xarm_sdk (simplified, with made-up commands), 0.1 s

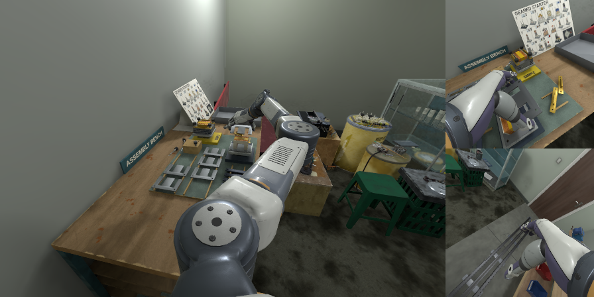R 625 2 275, 0 0 -100, 100 0 0, 96, tips 15 -12 123, 21 106 124, 4 106 125, -13 107 122, -28 104 102. L 267 932 157, 14 38 -91, 88 -46 -5, 96, tips 15 9 123, 23 -122 117, 3 -110 126, -13 -106 122, -38 -122 87. Base. Head 83 31. Camera 62 90 557, 10 85 -52, 99 -12 0
right.set_servo_cartesian([625.0, 1.8, 275.0, -180.0, 0.0, 90.0])
right.set_gripper_position(850)
right.move_thumb(14.9, -12.0, 123.1)
right.move_index(21.1, 105.6, 124.2)
right.move_middle(3.9, 106.3, 125.3)
right.move_ring(-12.5, 106.7, 121.6)
right.move_little(-28.1, 104.4, 102.2)
left.set_servo_cartesian([266.6, 932.2, 156.8, -176.6, -23.6, 61.0])
left.set_gripper_position(850)
left.move_thumb(15.4, 9.3, 122.6)
left.move_index(22.8, -121.5, 116.6)
left.move_middle(3.5, -109.7, 125.6)
left.move_ring(-13.0, -106.4, 121.7)
left.move_little(-37.8, -121.8, 87.4)
base.move(0.0, 0.0, 0.0)
head.move(83.1, 31.5)

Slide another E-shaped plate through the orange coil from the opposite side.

right.set_servo_cartesian([624.6, 1.0, 275.3, -180.0, 0.0, 90.0])
left.set_servo_cartesian([278.7, 956.0, 154.8, -176.8, -24.1, 60.8])
left.set_gripper_position(840)
left.move_thumb(14.5, 1.8, 124.1)
left.move_index(22.9, -123.3, 115.3)
left.move_middle(3.7, -106.3, 127.0)
left.move_ring(-12.2, -102.1, 122.9)
left.move_little(-38.0, -122.3, 87.1)
base.move(0.1, 0.0, 0.0)
